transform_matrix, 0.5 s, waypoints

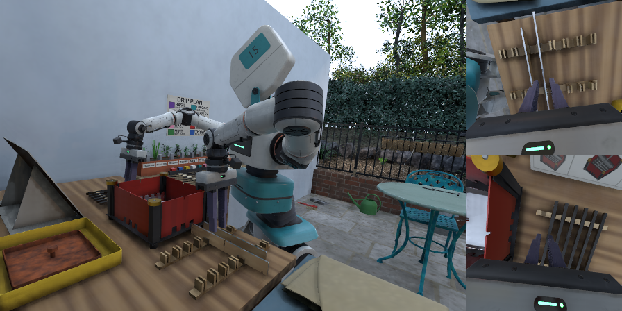R 554 -235 77, 11 8 -99, 54 -84 -1, 19. L 288 206 78, -5 9 -99, 88 47 0, 28. Base. Camera 500 822 387, -37 -92 -14, -93 36 7
right matrix: 0.832 0.544 0.110 0.554 0.538 -0.839 0.079 -0.235 0.136 -0.006 -0.991 0.077; gripper: 0.019
left matrix: -0.470 0.882 -0.047 0.288 0.877 0.472 0.089 0.206 0.100 0.001 -0.995 0.078; gripper: 0.028
base: 0.000 0.000 0.000

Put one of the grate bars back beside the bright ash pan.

right matrix: 0.871 0.476 0.124 0.556 0.471 -0.880 0.064 -0.248 0.139 0.002 -0.990 0.061
left matrix: -0.470 0.882 -0.047 0.287 0.877 0.472 0.089 0.206 0.101 0.001 -0.995 0.078
